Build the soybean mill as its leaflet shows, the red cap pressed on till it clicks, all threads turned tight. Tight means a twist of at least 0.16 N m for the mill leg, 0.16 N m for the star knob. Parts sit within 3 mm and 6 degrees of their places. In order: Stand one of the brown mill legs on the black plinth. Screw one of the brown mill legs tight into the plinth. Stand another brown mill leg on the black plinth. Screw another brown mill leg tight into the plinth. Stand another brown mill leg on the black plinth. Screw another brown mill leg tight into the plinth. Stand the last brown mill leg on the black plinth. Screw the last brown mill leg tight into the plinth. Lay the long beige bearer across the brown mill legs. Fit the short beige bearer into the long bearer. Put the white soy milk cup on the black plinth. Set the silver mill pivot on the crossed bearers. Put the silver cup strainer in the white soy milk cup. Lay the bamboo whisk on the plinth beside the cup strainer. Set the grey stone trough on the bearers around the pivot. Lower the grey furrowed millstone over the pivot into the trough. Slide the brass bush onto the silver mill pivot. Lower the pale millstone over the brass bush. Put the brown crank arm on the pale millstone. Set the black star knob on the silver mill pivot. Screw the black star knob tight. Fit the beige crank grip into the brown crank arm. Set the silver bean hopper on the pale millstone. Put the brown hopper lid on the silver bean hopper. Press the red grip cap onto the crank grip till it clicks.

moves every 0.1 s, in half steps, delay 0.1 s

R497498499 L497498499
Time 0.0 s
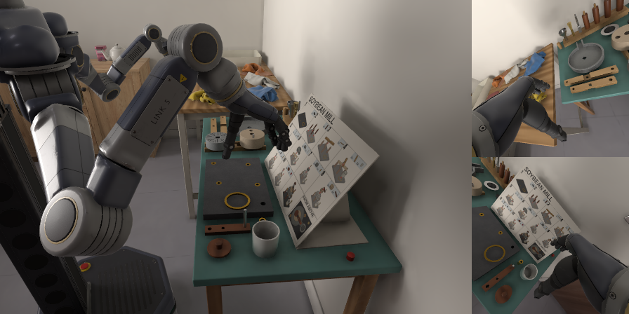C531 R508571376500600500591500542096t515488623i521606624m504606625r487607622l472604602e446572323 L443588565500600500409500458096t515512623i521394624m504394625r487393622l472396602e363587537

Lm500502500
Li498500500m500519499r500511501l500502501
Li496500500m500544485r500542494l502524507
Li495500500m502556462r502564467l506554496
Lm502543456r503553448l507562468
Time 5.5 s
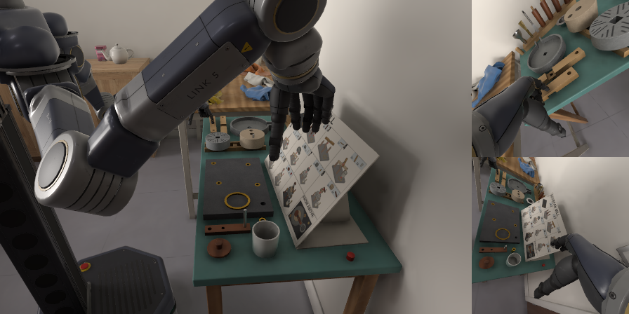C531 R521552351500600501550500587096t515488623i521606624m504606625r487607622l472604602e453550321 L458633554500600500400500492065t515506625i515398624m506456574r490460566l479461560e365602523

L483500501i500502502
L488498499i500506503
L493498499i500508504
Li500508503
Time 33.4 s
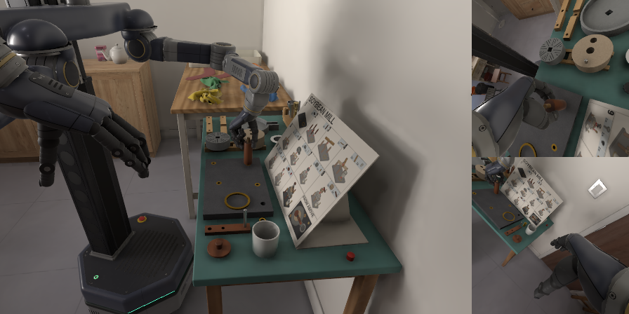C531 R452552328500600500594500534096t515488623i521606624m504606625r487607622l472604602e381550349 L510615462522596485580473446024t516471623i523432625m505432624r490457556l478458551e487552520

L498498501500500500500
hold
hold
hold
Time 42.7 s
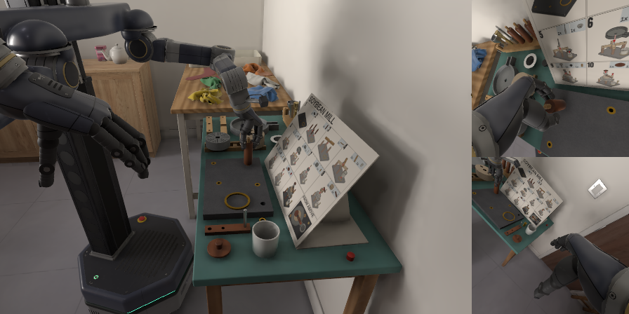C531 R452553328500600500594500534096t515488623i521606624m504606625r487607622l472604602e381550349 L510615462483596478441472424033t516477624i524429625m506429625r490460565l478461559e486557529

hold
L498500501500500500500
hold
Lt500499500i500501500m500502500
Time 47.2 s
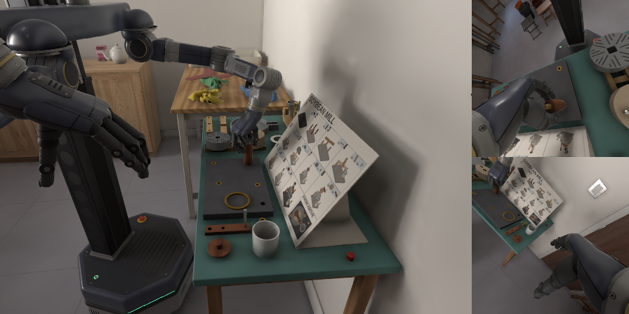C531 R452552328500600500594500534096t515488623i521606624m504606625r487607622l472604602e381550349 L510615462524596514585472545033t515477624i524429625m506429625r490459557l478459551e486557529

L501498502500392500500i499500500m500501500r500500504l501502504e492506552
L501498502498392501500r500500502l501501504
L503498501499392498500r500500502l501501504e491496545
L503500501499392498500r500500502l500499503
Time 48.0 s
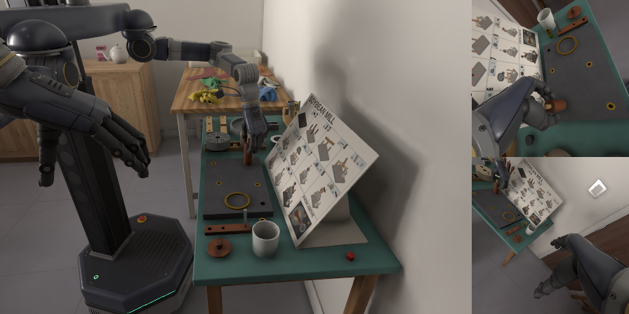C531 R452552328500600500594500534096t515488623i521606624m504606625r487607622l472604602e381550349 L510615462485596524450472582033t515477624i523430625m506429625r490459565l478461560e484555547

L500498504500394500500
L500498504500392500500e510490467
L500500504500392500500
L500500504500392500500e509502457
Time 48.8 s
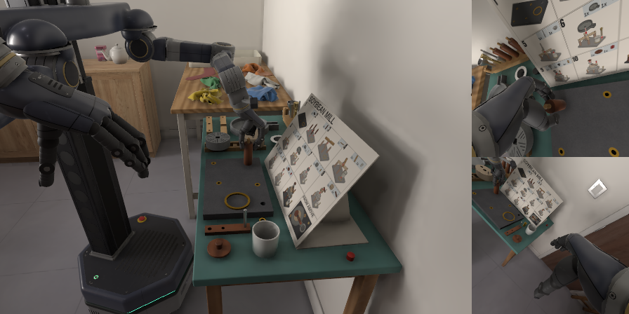C531 R452552328500600500594500534096t515488623i521606624m504606625r487607622l472604602e381550349 L510615462477596484421473445033t515477624i523430625m506429626r490460566l478461560e486554534

L495500504500428500500
L496500502500472500500
hold
hold
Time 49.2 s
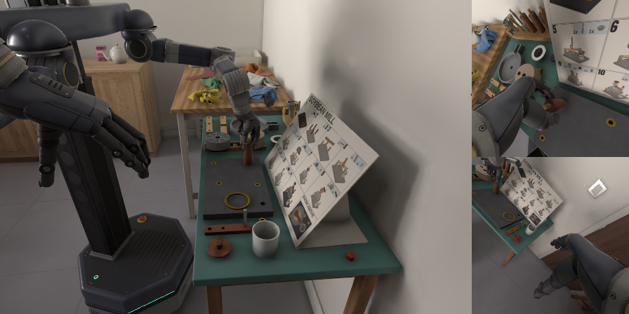C531 R452552328500600500594500534096t515488623i521606624m504606625r487607622l472604602e381550349 L510615462486596476451473417033t515477624i523430625m506429626r490460566l478461560e486557527

L499498503500504500500t500499500i500499500m500503499
L499498503500510500500t500490500m500506499
L501498502500526500500m500505500e501488508
L500500500500548500500t500498500i500502500m500502500
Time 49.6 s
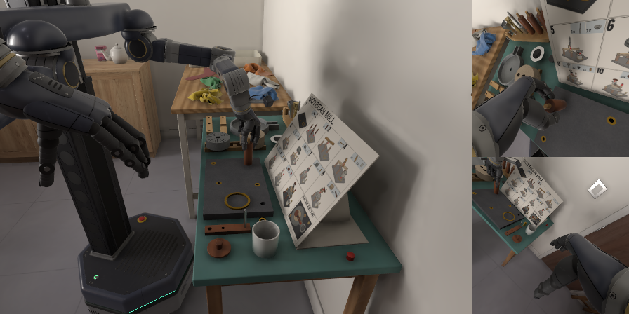C531 R452552328500600500594500534096t515488623i521606624m504606625r487607622l472604602e381550349 L510615462485596477446473420028t515473624i523429625m506431625r490460566l478461560e486557527

L502500499498576501500t501488496i499508499m500507497r500499498l501499498
L502500499498596501500t502476490i499514496m499514493r500500497e499484542
L501498497500606500500t503468486i498517495m499517492l501499497
L498498496500608500500t502476491i499511497m500514495r500500497l501500497e494488546
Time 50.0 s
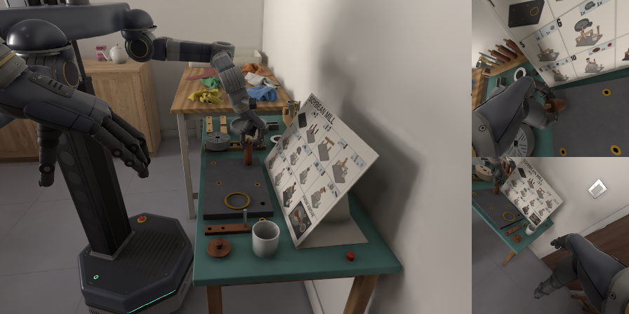C531 R452552328500600500594500534096t515488623i521606624m504606625r487607622l472604602e381550349 L510616462475596488414472457025t515472624i523432625m506432625r490460564l479461558e486554534

L497498497498608501500t502474490i499513497m500516494r500500497
L497498497498608501500l500500498e491502539
L497498497498606501500r500500497l500500498
L495498498498604501500t503470488i498515496m500518493l500500498e494506520
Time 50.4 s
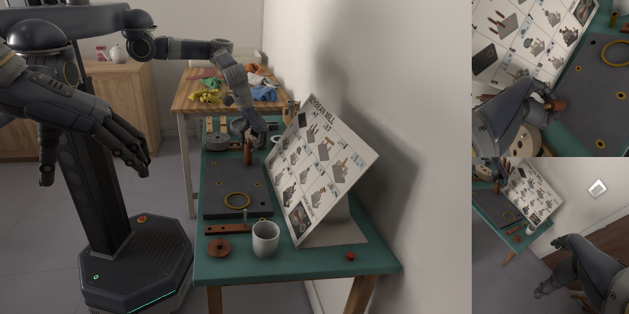C531 R452552328500600500594500534096t515488623i521606624m504606625r487607622l472604602e381550349 L510616462476596513414472543024t515471624i524432625m505432625r490460561l479460555e485553544

L495498498498602501500t502474490i498512496m500516494r500499497l500499498
L494498501500602500500l500499498
L494498501501604502500t503471488i498513496r500499498e503512486
L494498501501604502500t503473490i498512497r500499499l500499498
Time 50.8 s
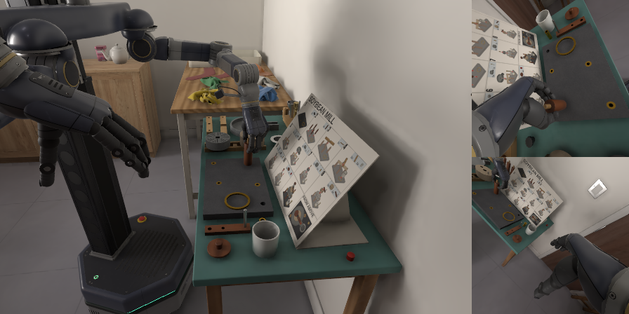C531 R452552328500600500594500534096t515488623i521606624m504606625r487607622l472604602e381550349 L510616462492596526469473591024t515472624i524433625m505432625r490459557l478460552e483555547

L495498502500606500500r500499499
L495498502500608500500t503470488i498514496m501517493r500499499l500499499e510504454
L495498502502608499500t503468487i498515496m501518493r499499499
L495498504502608499500t502473490i499512497m500515494r499499499
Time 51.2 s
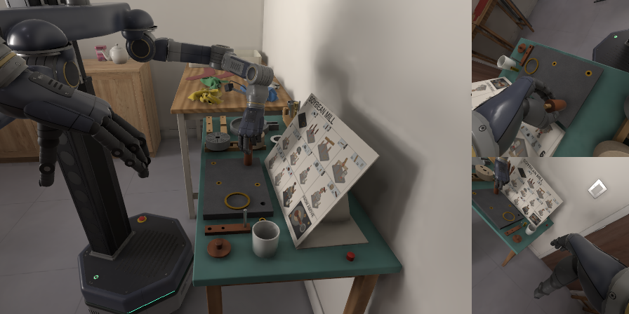C531 R452552328500600500594500534096t515488623i521606624m504606625r487607622l472604602e381550349 L510616462513596524544473585024t515472624i524433625m506432625r490458556l478459551e485557541

L493498505502608499500t502472489i498513496m500516493e509490441
L496498506502608499500t503468486i498515495m499518492r500499500e507484442
L496498506502610499500t503464484i497517494m500519491
L499498507502610499500t504462482i497518494m499521490e503484446
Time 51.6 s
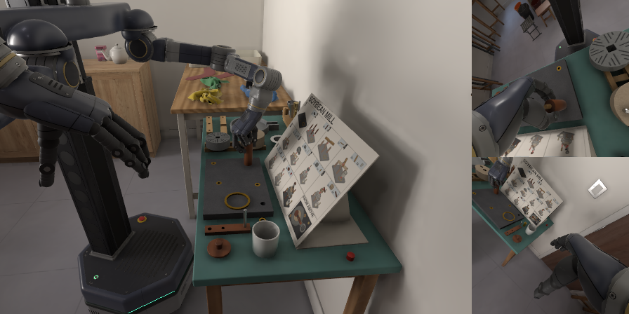C531 R452552328500600500594500534096t515488623i521606624m504606625r487607622l472604602e381550349 L510616462526596507593473526024t515472624i524433625m506433625r490457556l478458551e487556529

L499498507501608497500
L501498506501606497500e501478467
L500498504501576497500
L499498503501532497500
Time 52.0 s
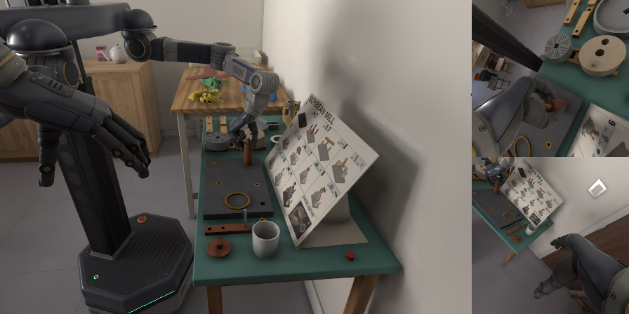C531 R452552328500600500594500534096t515488623i521606624m504606625r487607622l472604602e381550349 L510616462523596486584473452023t516471624i523433625m505433625r490457556l478458551e487553521

hold
hold
L498498501499498498500t501474490i499512496m501514494
L498498501499492498500t500494499i500503500m500503499
L498498501498474496500t500501500i500499500m500499500
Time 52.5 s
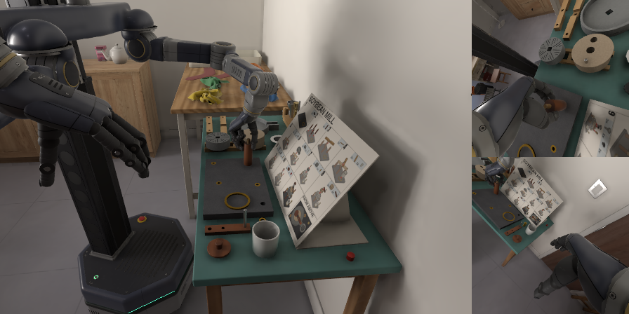C531 R452552328500600500594500534096t515488623i521606624m504606625r487607622l472604602e381550349 L510616462522596485580474446023t516471624i523433625m505433625r490457556l478458551e487552519

L498498501498450496500t500502500i499498500m499497500
L498500501499422498500t500503500i499497500m500496500e500510520
L500500500499398498500
L500498500499388498500i500498500m500499500e499516542
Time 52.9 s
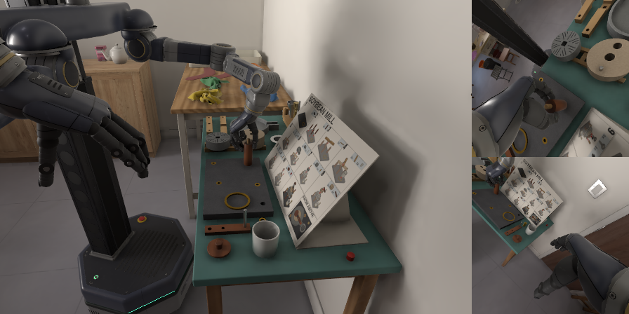C531 R452552328500600500594500534096t515488623i521606624m504606625r487607622l472604602e381550349 L510616461526596494594473479030t515475624i523430625m505431625r490457556l478458551e487554522

L500498500500388500500t500502500i500499500r500500501l500500501
L500500500500388500500i501501500m501500500r500503503l500502504e496510550
L502500499500388500500r500503504l500501503
L503498501499388498500r500503504l501502505
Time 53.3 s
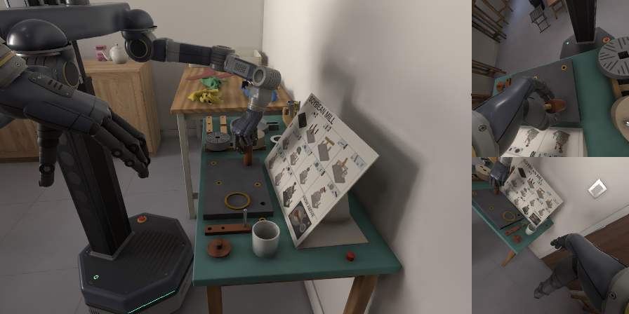C531 R452552328500600500594500534096t515488623i521606624m504606625r487607622l472604602e381550349 L510616462522596517578472557033t515477624i523429625m505429625r490458557l478459552e486557532

L501498502499388498500r500500506l501500503e490500552
L501498502500390500500r500500505l500500503
L503498503500392500500l500500502e494488531
L503500503497394499500r500500502
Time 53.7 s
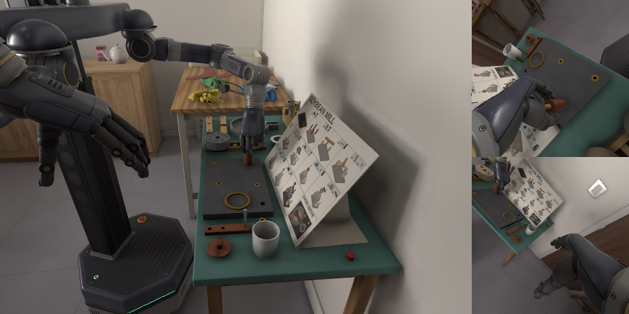C531 R452552328500600500594500534096t515488623i521606624m504606625r487607622l472604602e381550349 L510616462502596528509472595033t515477624i524430625m506429625r490460564l478460557e484557543

L502500504497396499500l501500501
L499498503500396500500l501500501
L500498504500396500500
L500500504500394500500
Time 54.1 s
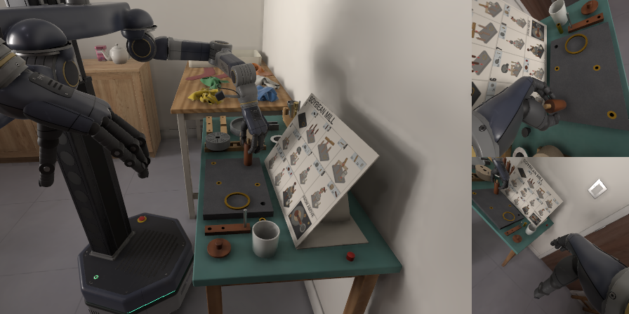C531 R452552328500600500594500534096t515488623i521606624m504606625r487607622l472604602e381550349 L510616462482596521437472573033t515477624i524430625m506429625r490460565l479460558e484555547

L500500504500390500500l500501501e510496467
L500498504500388500500
L500498504500388500500e510502452
L498500505500388500500
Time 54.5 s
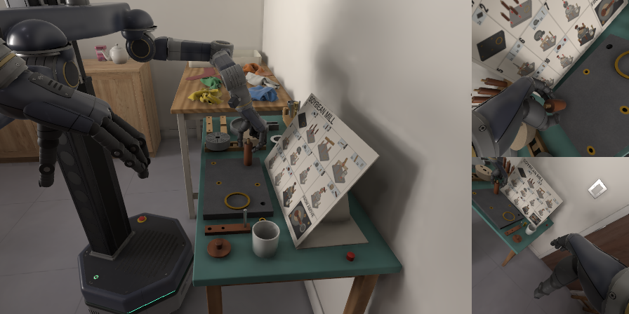C531 R452552328500600500594500534096t515488623i521606624m504606625r487607622l472604602e381550349 L510616462472596501404472503033t515477624i524430625m506429625r490460566l479461559e485555541

L496500506500388500500e506512443
L495500504500386500500
L495498504500386500500e499520448
L495500504500414500500
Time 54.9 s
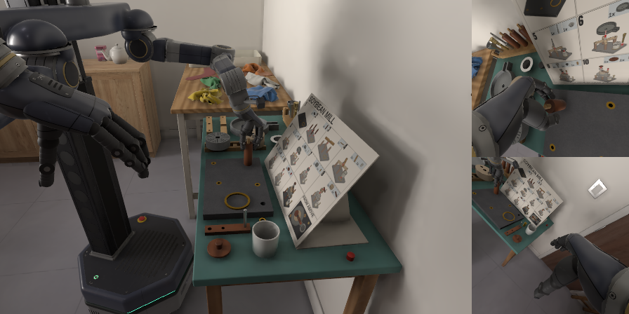C531 R452552328500600500594500534096t515488623i521606624m504606625r487607622l472604602e381550349 L510616462482596480435472429033t515477624i524430625m506429625r490460566l478461559e486557530

L496500502500460500500
hold
hold
Li500499500
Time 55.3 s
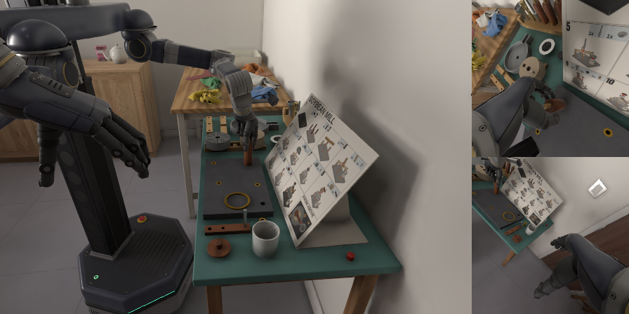C531 R452552328500600500594500534096t515488623i521606624m504606625r487607622l472604602e381550349 L510616462491596474467473410033t515477624i524430625m506429625r490460566l478461559e486560525

Lt500492500i499500500m500508500
L499498503500504500500t500496499i500503499m500502499
L499498503500518500500t501484496i499509498m500507497r500499498l501499498
L500498500500536500500t503473490i499516496m500513494r500500497
L502498499500562500500t502472489i498515496m500514494l501499497e503484521
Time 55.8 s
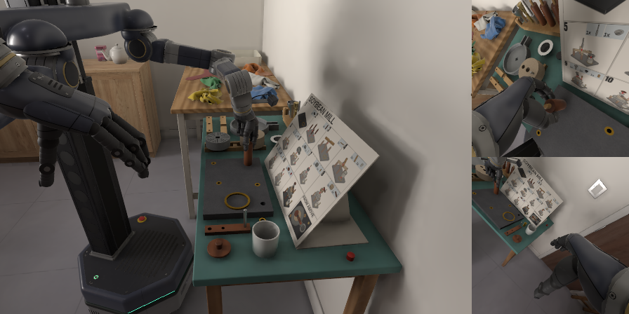C531 R452552328500600500594500534096t515488623i521606624m504606625r487607622l472604602e381550349 L510616462489596475462473412027t516473624i524431625m506431625r490460565l479461559e486559525

L502498499498590501500t502475491m500514495r500500497
L502498499498606501500r500500497l500500498e500480546
L501498497498610501500l500500498
L500498496498610501500r500500497l500500498e494490551
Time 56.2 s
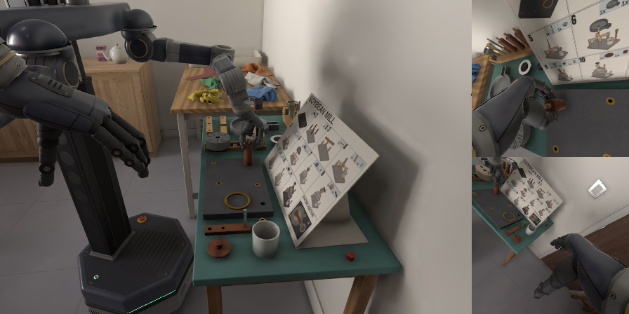C531 R452552328500600500594500534096t515488623i521606624m504606625r487607622l472604602e381550349 L510616462476596487417473451024t515471624i524432625m506432625r490460562l479460556e486556533

L498498496498610501500l500499498
L497498497498612501500t503473489i498515496m500515494r500499497l500499498e491492545
L497498497498612501500t503474491i498514497m500514495l500499498
L495498498498610501500r500499498l500499498
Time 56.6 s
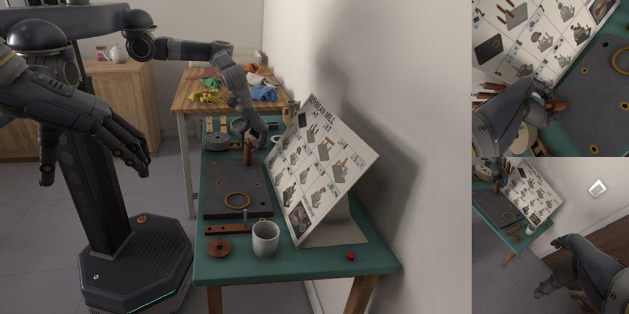C531 R452552328500600500594500534096t515488623i521606624m504606625r487607622l472604602e381550349 L510616462474596509408472529024t515471624i524432625m506432625r490460559l478459553e485554543

L495498498498606501500i498514496r500499498l500499498e495508513
L493498499500606500500t503472489i498515495
L493498499501606502500t504468486i498517494m500516493r500499499
L494500501501608502500t503472489i498514495m500514494r499498499
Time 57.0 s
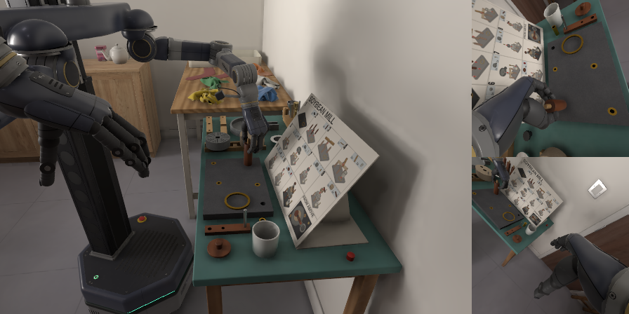C531 R452552328500600500594500534096t515488623i521606624m504606625r487607622l472604602e381550349 L510616462489596525459473587024t515472624i523433625m506432625r490458556l478458551e483555547

L492498501500610500500t504468487i498516495m500516494e507508466
L493498503500594500500t504464484i498518494m500517493
L495498502501552502500t505463483i498519494m500518492
hold
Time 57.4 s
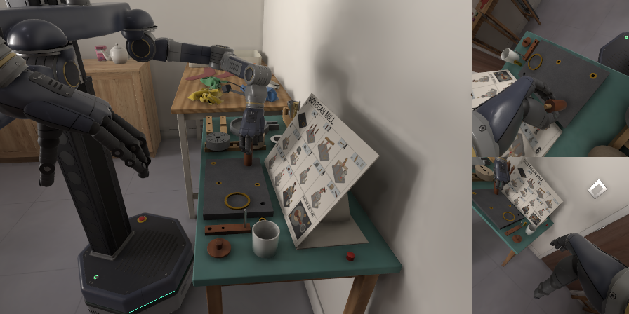C531 R452552328500600500594500534096t515488623i521606624m504606625r487607622l472604602e381550349 L510616462509596525532473591024t515472624i524433625m506433625r490457556l478458551e484558541

hold
L495498502502526499500
L495498502502554499500
L495498504502564499500e507490466
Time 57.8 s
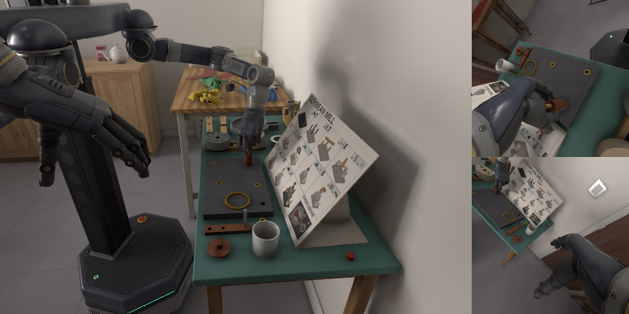C531 R452552328500600500594500534096t515488623i521606624m504606625r487607622l472604602e381550349 L510616462513596524545473585024t515472624i524433625m506433625r490457556l478458551e485559539

L495498504502560499500
L495498504502536499500
L497498503502512499500
hold
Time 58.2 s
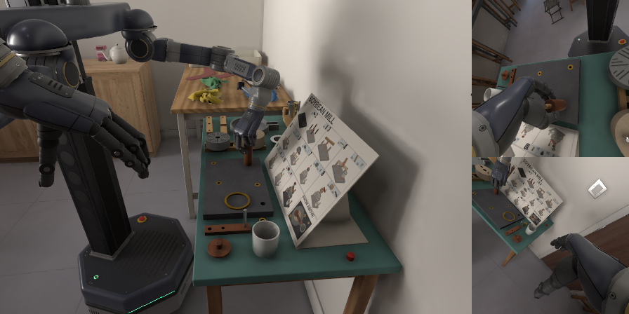C531 R452553328500600500594500534096t515488623i521606624m504606625r487607622l472604602e381550349 L510616462521596517574473562024t516472624i524433625m506433625r490457556l478458551e486558534

hold
L497498503502526499500
L495500504501550497500
L495500504501536497500
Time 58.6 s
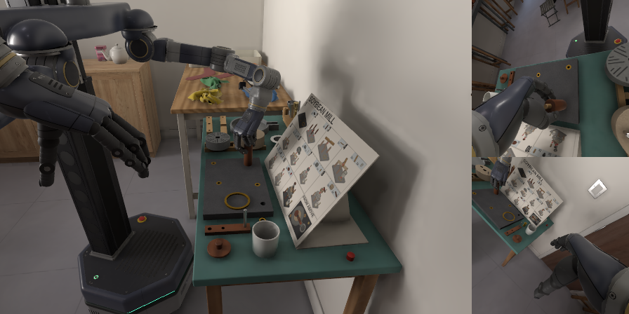C531 R452552328500600500594500534096t515488623i521606624m504606625r487607622l472604602e381550349 L510616462521596516577474559024t516472624i524433625m506433625r490457556l478458551e486558532

hold
L497498503502502499500
hold
hold
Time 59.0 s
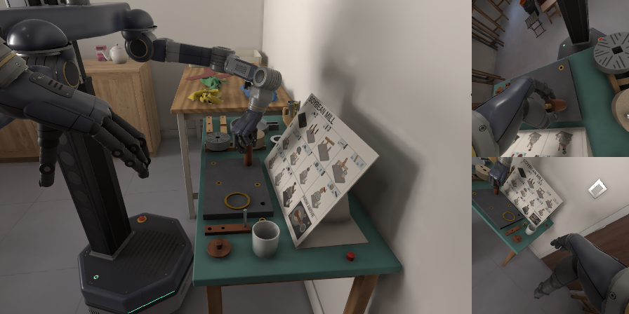C531 R452552328500600500594500534096t515488623i521606624m504606625r487607622l472604602e381550349 L510616462524596511587474541024t516472624i524433625m506433625r490457556l478458551e486558530

L497500503503526497500
L498500505503550497500e503486472
L498498505502536499500
L498498505502512499500
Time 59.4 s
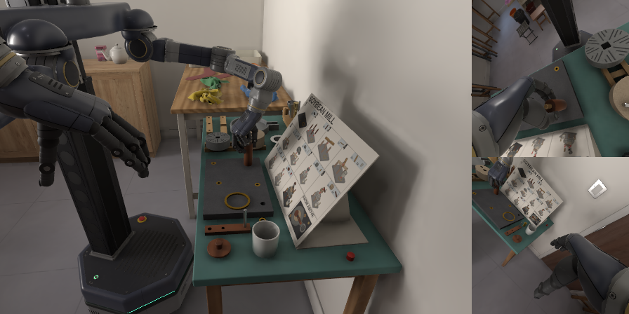C531 R452552328500600500594500534096t515488623i521606624m504606625r487607622l472604602e381550349 L510616462526596506593473524024t516472624i524433625m506433625r490457556l478458551e487556527

hold
hold
L498500505501526497500
L498500505501550497500
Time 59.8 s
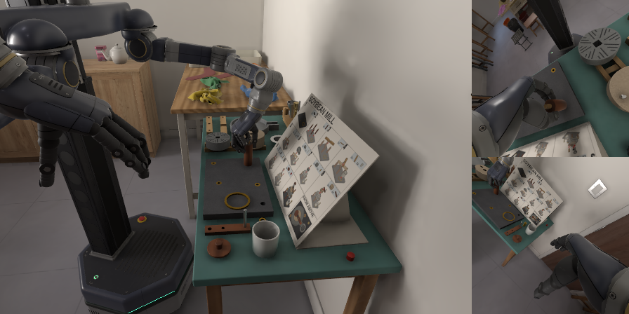C531 R452552328500600500594500534096t515488623i521606624m504606625r487607622l472604602e381550349 L510616462526596505595473518024t516472624i524433625m506433625r490457556l478458551e487556527

L498498505502536499500
L500498504502512499500
hold
hold
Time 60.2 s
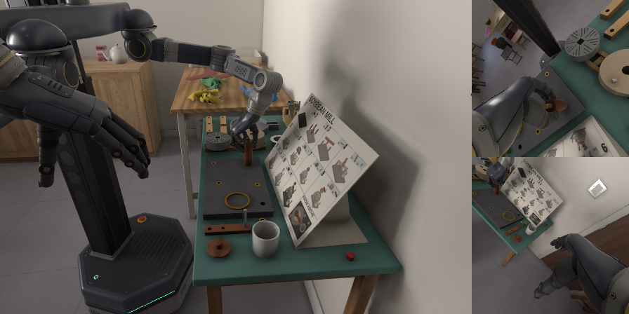C531 R452553328500600500594500534096t515488623i521606624m504606625r487607622l472604602e381550349 L510616461526596498596474495024t517472624i524433625m506433625r490457556l478458551e487555524

hold
Lt502471488i497515495m500513495
Lt500490498i499505499m500505499
Lt500501500i500499500m500499500
L498498505501502497500t500502500i501498500m500498500
Lt500503500i500497500m500496500
L499498503499500498500t501503500i500496500m500495500
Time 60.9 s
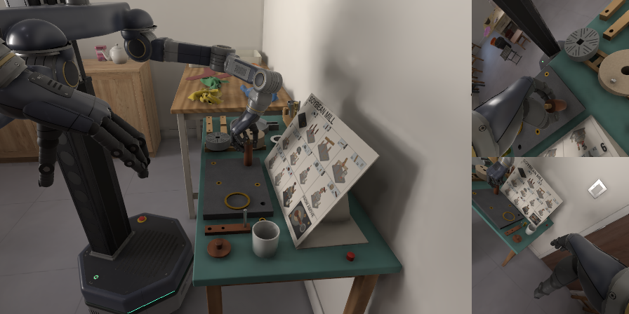C531 R452552328500600500594500534096t515488623i521606624m504606625r487607622l472604602e381550349 L510616462527596499596473495028t517474624i524431625m506432625r490457556l478458551e487555524

Lt499508500i500495500m500492500r500502504l501502504
Lt499506500i500497500m500496500l500501503
Lt498504500m500499500r500502507l501502506
Lr500500504l500501503
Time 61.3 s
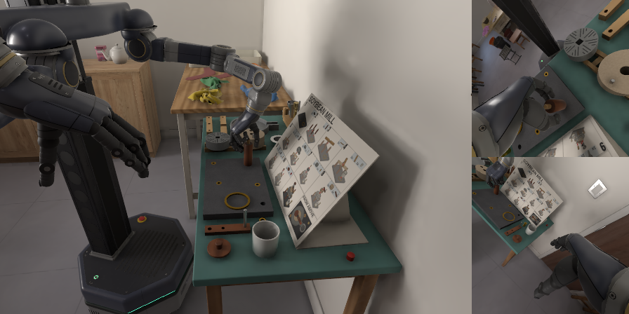C531 R452552328500600500594500534096t515488623i521606624m504606625r487607622l472604602e381550349 L510616462528596499596472495040t516480624i524426625m506424625r490459559l478460553e487555524

Lr500500503l500500503
Lr500500502l500500502
L499496503t500501500i499498500m500498500r500500502
L499478503r500500502
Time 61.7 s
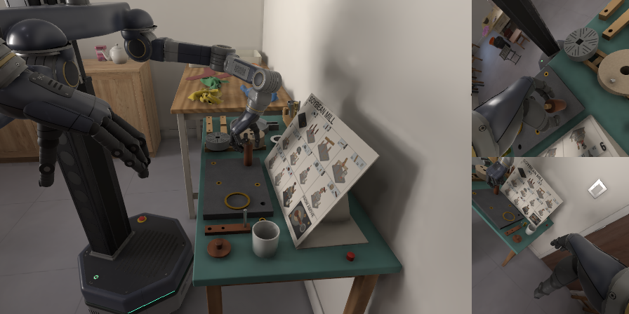C531 R452552328500600500594500534096t515488623i521606624m504606625r487607622l472604602e381550349 L510616462528596499596472495040t515481624i524426625m506426625r490459563l478460558e487555524

L499456503r500500502l501500501e504476498
L499432503e504460500
L502412505499496503500r500501501e504458498
L515400515497482503500l500501501e502456505
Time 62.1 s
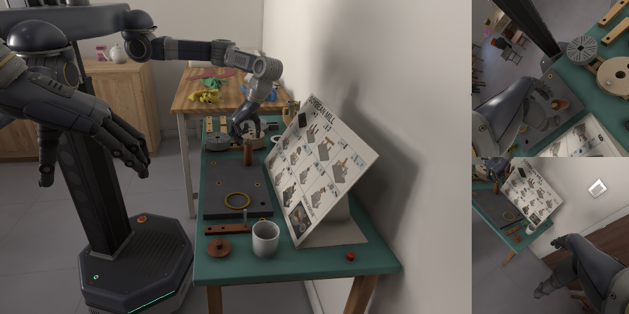C531 R452553328500600500594500534096t515488623i521606624m504606625r487607622l472604602e381550349 L511604462528596499596472495043t515482624i523424625m506424625r490459565l479460559e487550524

L534398527495466504500e499454513
L555410541492446506500e498462525
L571426552490430507500e498472529
L579444559487422506500e495482539
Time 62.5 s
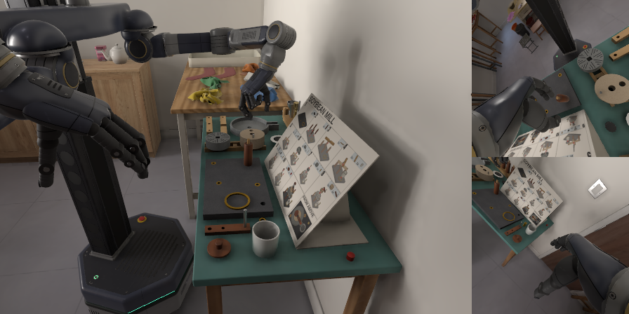C531 R452552328500600500594500534096t515488623i521606624m504606625r487607622l472604602e381550349 L520584469524597502593476528043t515482624i523424625m506424625r490460566l478461560e488541528

L581458561484418503500e494490546
L582464562484416498500e495492548
L581466561485416496500e491490550
L581468561484416494500
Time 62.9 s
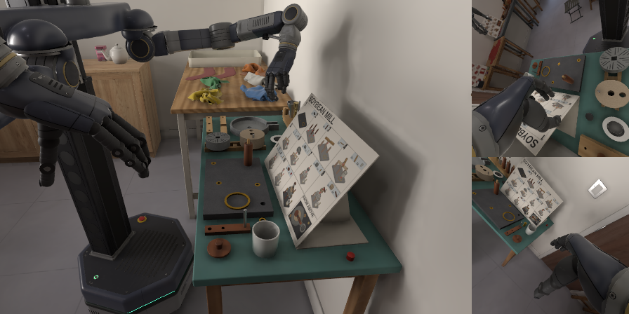C531 R452552328500600500594500534096t515488623i521606624m504606625r487607622l472604602e381550349 L538574482520598505558484580043t515482624i523424625m506424625r490460566l478461560e486537538

L581468561485416491500
L579470559489418490500
L578478558490418487500e485490541
L577508556492420486500e483500540
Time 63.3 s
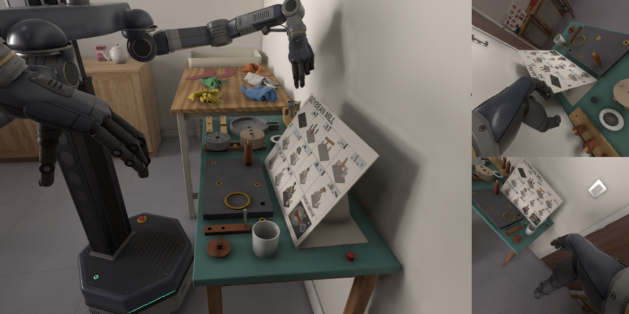C531 R452552328500600500594500534096t515488623i521606624m504606625r487607622l472604602e381550349 L556568495521597508498492600043t515482624i523424625m506424625r490460566l478461560e483536549

L571542552494426485500e488518533
L554580539497442488500e490534526
L535602524498462490500
L519602513499480494500
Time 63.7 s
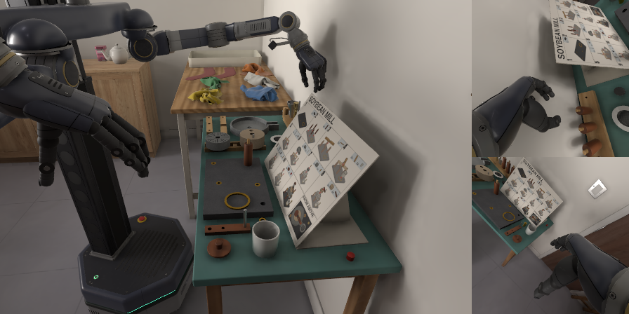C531 R452552328500600500594500534096t515488623i521606624m504606625r487607622l472604602e381550349 L571579505523596515449499586043t515482624i523424625m506424625r490460566l478461560e481539556

L507590506500490496500
L501572502
L496556502e501524497
L496538502502500499500
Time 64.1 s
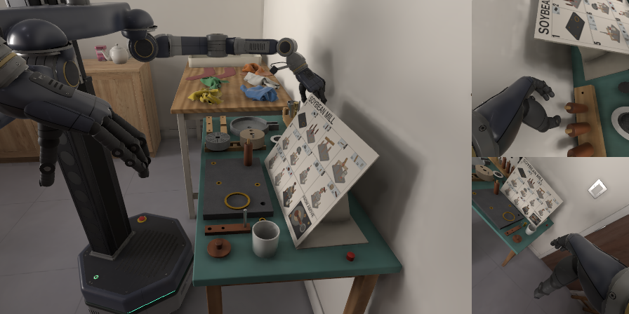C531 R452552328500600500594500534096t515488623i521606624m504606625r487607622l472604602e381550349 L573597506524596516443500582043t515482624i523424625m506424625r490460566l478461560e480549558

L498522501
L498512501
L498508501
hold
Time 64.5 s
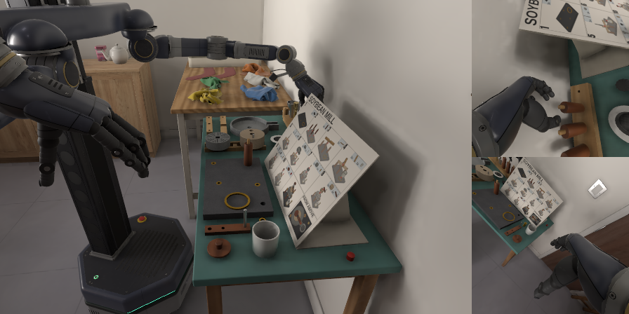C531 R452552328500600500594500534096t515488623i521606624m504606625r487607622l472604602e381550349 L573602506524595517443500582043t515482624i523424625m506424625r490460566l478461560e480551558

hold
hold
L496506502
L496516502
L499528503501500502500
